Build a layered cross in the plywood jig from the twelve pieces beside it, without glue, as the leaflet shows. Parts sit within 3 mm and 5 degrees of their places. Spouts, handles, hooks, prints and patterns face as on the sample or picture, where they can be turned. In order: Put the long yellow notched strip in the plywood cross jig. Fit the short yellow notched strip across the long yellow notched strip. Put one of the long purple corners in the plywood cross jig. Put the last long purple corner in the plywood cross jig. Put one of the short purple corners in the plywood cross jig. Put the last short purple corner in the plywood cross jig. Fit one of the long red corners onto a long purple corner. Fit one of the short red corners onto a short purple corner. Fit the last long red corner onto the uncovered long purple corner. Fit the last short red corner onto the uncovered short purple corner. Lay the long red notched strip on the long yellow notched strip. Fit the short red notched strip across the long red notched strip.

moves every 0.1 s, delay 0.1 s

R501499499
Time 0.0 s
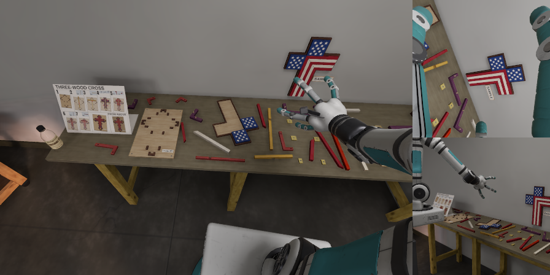C552 R583613382481532593594478526158t500410647i585472647m553573647r447573647l415472647e551528260

Ri502499499l498499499
Ri510497495l490497495
R500500500i519494489l481494489
Ri518494489l482494489
Ri516495489l484495489
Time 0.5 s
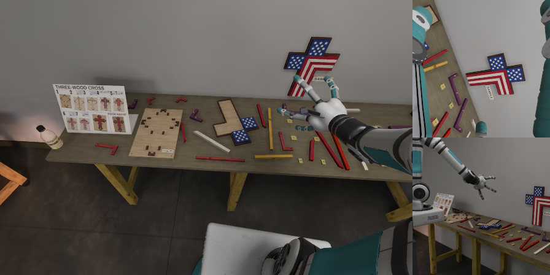C552 R583613382481532593594478526158t500410647i601467638m553573647r447573647l399467638e551528260

Ri511496491l489496491
Ri507498494l493498494
hold
hold
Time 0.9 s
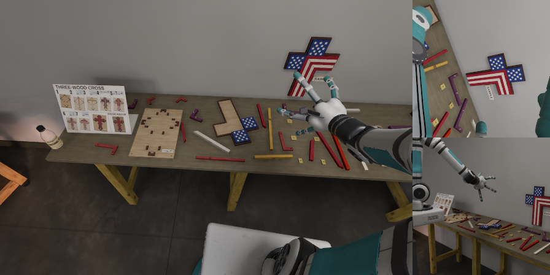C552 R583613382481532593594478526158t500410647i612464630m553573647r447573647l388464630e551528260

R499503500498500501500t500504500m498497500r502497500
R497508501495499503500t500507500m496494500r504494500
R494515502490499506500t500510500m494492500r506492500
R491523504484499508500t500510500m494492500r506492500
R490530505479501509500t500508500m494492500r506492500
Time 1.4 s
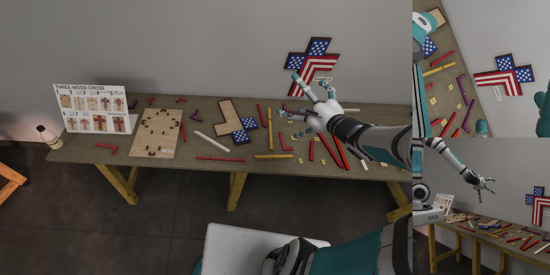C552 R580619383478541588595487529145t500419647i612464629m547565647r453565647l388464629e553528263

R493535505476504508500t500506500m494492500r506492500
R499534506476507506500t500505500m494491500r506491500
R504530508478510503500t500506500m494491500r506491500
R508525511481512501500t500507500m494491500r506491500
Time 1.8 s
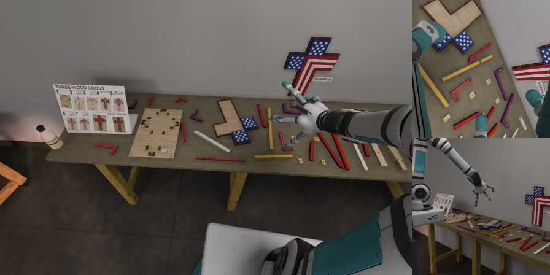C552 R578634385478567571597506523123t500428647i612464629m540555647r460555647l388464629e557528271

R510517516487513499500t500507500m493491500r507491500
R511511519492514497500t500508500m493491500r507491500
R511509520494514496500t500508500m493491500r507491500
R510505524497513496500t500508500m493491500r507491500
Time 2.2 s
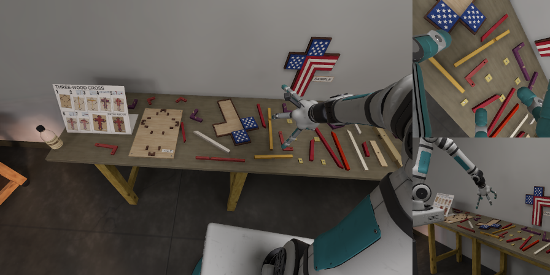C552 R583642393493579561600506503099t500438647i612464629m532544647r468544647l388464629e559530280

R508500530501513496500t500508500m493491500r507491500
R505496530504512497500t500509500m493490500r507490500
R502495523505508498500t500510500m493490500r507490500
R500495513504504499500t500510500m493490500r507490500
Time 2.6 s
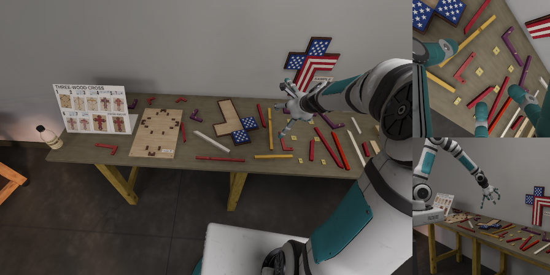C552 R586642405508578562599501485073t500448647i612464629m524533647r476533647l388464629e559533288

R500496505t500510499m493491499r507491499
R500499500501501500500t500511499m493491499r507491499
Rt500511500m497495500r503495500
Rt500511500m497496500r503496500
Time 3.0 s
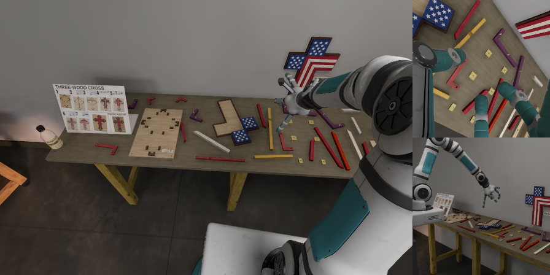C552 R586641408510576564598501483046t500462646i612464629m516522647r484522647l388464629e559533289

R501499499t500511500m498496500r503496500
Rt500511500m498497500r502497500
Rt500506497i499500501m495494497r504494497l501500501
Rt500501500i501500500m499499500r500499500l499500500
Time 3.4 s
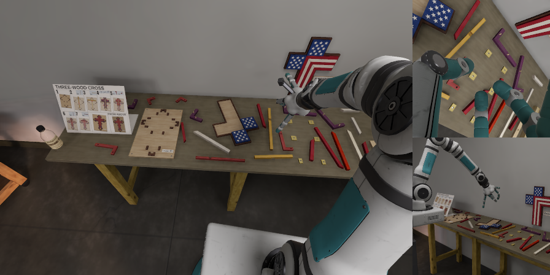C552 R586641408510576564598501483031t500476647i612464629m513518647r487518647l388464629e559533289

Rt500501500
R501499497t500505498i498500501m498496498r503497498l502500501
Rt500499501i499500500m501501501r500501501l501500500
R501498498t500499501m501501500r500501500
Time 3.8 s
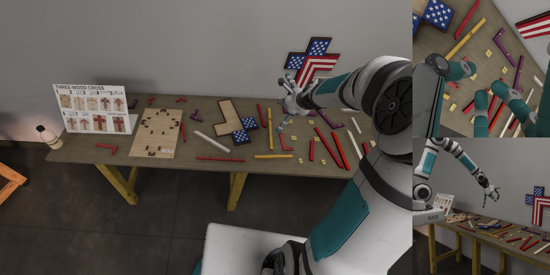C552 R586641408510576564598501483024t500479645i610464632m511515645r489516645l390464632e559533288

Rt500505498i502500498m497496498r503496498l498500498
R501499499t500501501i504499496m501501501r499501501l496499496
Rt500500501i506498494m501502501l494498494
R501502498
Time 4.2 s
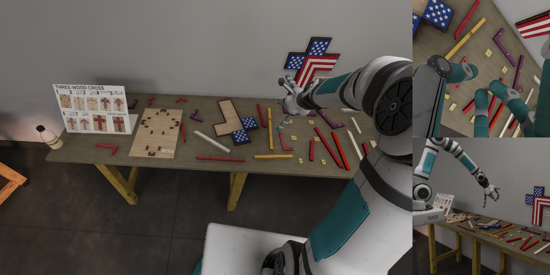C552 R586641408510576564598501483023t500479646i608465634m511515646r489515646l392465634e559533288

R501507498e500508500
R501513499i504499496r499501500l496499496e500515499
R500518499e500520500
R500522499e500521502
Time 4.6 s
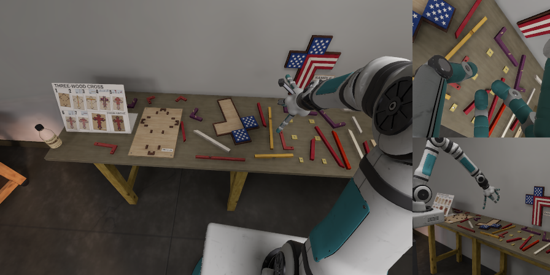C552 R586642408510576564598501483027t500478646i610464632m513518647r487518647l390464632e559534289

R500525498e501522503
R501522499e500521501
R501520499e500521501
R501518499e500520500
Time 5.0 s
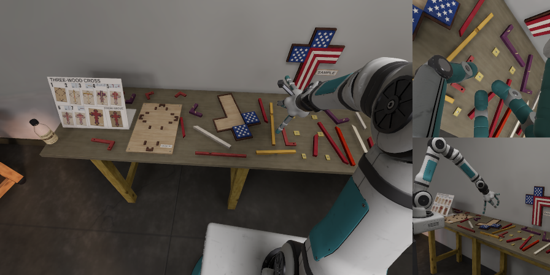C552 R586643408510576564598501483028t500478646i610464632m513518647r487518647l390464632e559534289

R501519498e500520500
R501518499e500520499
R500519499e500521500
R500519499e500521500
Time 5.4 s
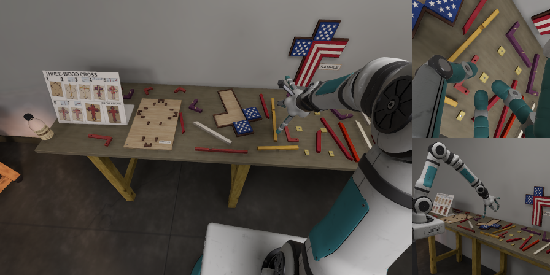C552 R586643408510576564598501483028t500478646i610464632m513518647r487518647l390464632e559534289

R500520499e500521500
R501521499e500521501
R501519499e500521500
R501519499e500521500
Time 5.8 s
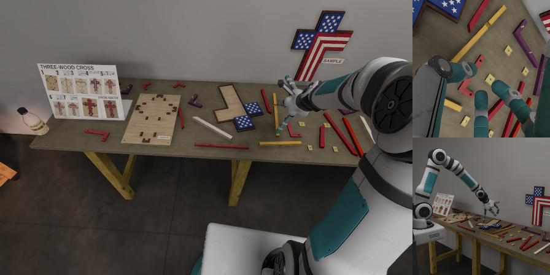C552 R586643408510576564598501483028t500478646i610464632m513518647r487518647l390464632e559534289

R500519499e500521500
R500520499e500521500
R501517499e499520498
R501511498e499517497
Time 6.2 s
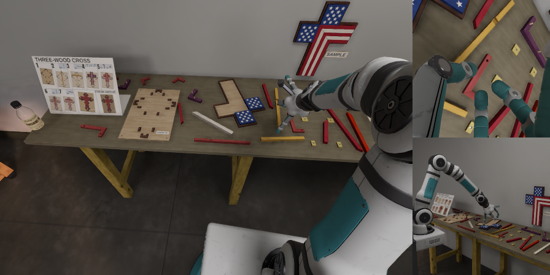C552 R586643408510576564598501483028t500478646i610464632m513518647r487518647l390464632e559534289

R501504498e499509498
hold
hold
hold
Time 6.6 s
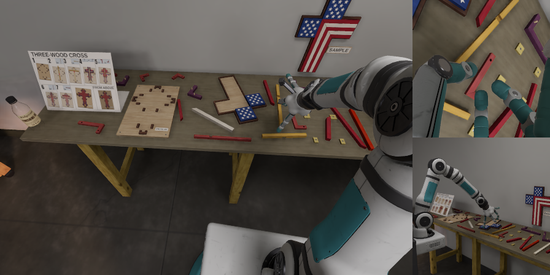C552 R586641407510576564598501483028t500478646i610464632m513518647r487518647l390464632e559532288

R500500499
hold
R500500505497500501500
R502501512493499503500
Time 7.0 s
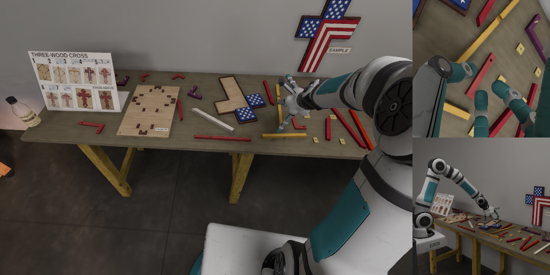C552 R586641408510577563598502483028t500478646i610464632m513518647r487518647l390464632e559533290

R503502520487498505500
R505503526481498506500
R505505527478498506500
R504506525479498507500
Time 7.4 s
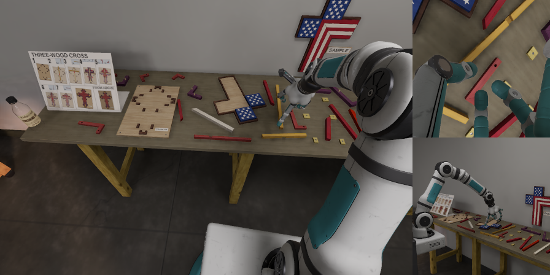C552 R587643418502591541599505485028t500478646i610465632m513518647r487518647l390464632e563540304

R503505523480497507500
R504507521483497506500
R503510520486498505500
R503510519487498504500
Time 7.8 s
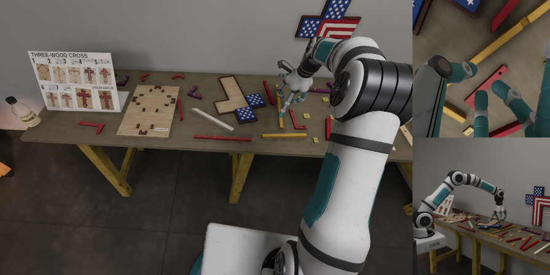C552 R588647427492599515599510486028t500478646i610465632m513518647r487518647l390464632e568556323

R502512518488498504500
R502524515492499503500
R501535511496500502500
R501532505
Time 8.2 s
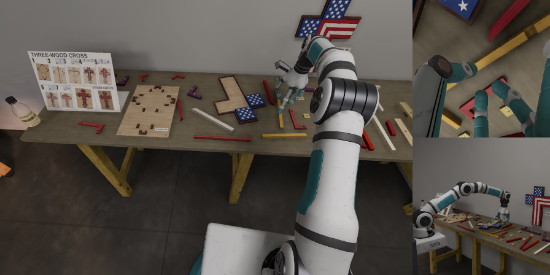C552 R589658433488599501598512486028t500478646i610465632m513518647r487518647l390464632e571575335

R501522501
R500510499
hold
R500499499
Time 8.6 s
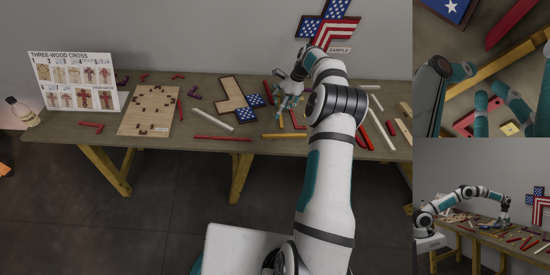C552 R589664434488599502598512486028t500478646i610465632m513518647r487518647l390464632e571577337

hold
R501500499
R501504499
R502509499500499500500
R502511499
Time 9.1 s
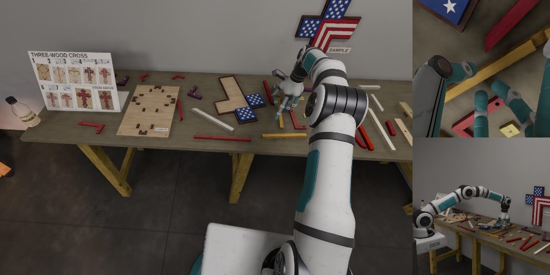C552 R589666434488599501598512487028t500478646i610465632m513518647r487518647l390464632e572578337

R501510500
R500507500
R500504499
hold
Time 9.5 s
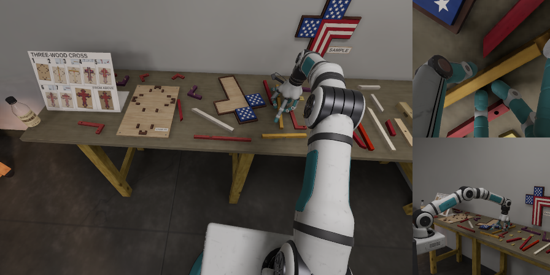C552 R589670434488599501598512487028t500478646i610465632m513518647r487518647l390464632e572580338

hold
hold
Rt500503500i503499497m498497500r502497500l497499497
Rt500505500m497496500r503496500
Rm497496500r503496500
